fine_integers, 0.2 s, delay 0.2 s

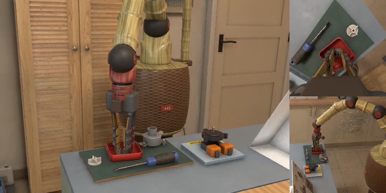R 627 -330 37, 0 1 -100, -65 -76 0, 25. Base. Camera 1520 -568 445, -91 32 -26, 32 95 2
62717,-33017,3675,-29459,10804,81,2490,0,0,0

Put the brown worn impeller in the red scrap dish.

62758,-33022,3580,-29453,10803,110,4205,23,-15,-1
